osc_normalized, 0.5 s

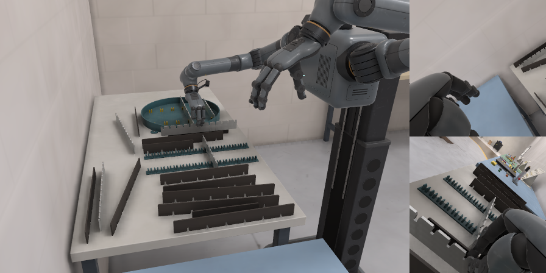R 488 -318 81, 0 9 -100, -4 100 9, 0, tips 17 40 123, 24 55 124, 6 54 124, -13 42 57. L 469 415 454, 0 1 -100, -100 -9 0, 96, tips 17 13 122, 29 -106 123, 6 -107 125, -18 -107 121. Base. Camera 812 1111 725, -21 -87 -44, -97 24 0

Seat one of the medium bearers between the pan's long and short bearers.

[0.003, -0.002, 0.181, 0.000, 0.000, 0.000, 1.00, 0.000, 0.000, 0.000, 0.000, 0.000, 0.000, 0.000, 0.000, 0.000, 0.000, 0.000, 0.000, 0.000, 0.000, 0.000, 0.000, 0.000, 0.000, -1.00, 0.000, 0.000, 0.000, 0.000, 0.000, 0.000, 0.000, 0.000, 0.000, 0.000, 0.000, 0.000, 0.000, 0.000, 0.000]
